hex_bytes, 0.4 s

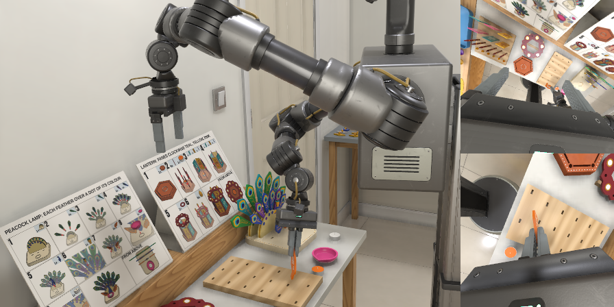R 136 708 1303, -15 95 -29, -97 -19 -12, 4. L -169 326 1201, 0 100 0, 27 0 96, 110. Base. Camera 1571, -2 29 96, 100 6 0

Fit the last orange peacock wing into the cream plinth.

6B38187B08FC740485FFF800800800800800800000800800800
